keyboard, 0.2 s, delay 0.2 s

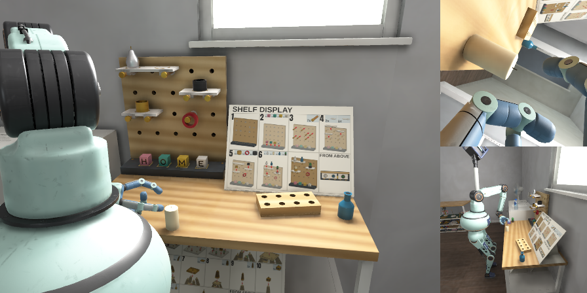R -181 426 741, 92 30 24, 32 -94 -7, 58, tips 0 29 102, 35 21 147, -36 20 147. Base. Camera 502, -1 33 94, 100 2 0

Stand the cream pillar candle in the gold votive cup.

> d9 f13 w2
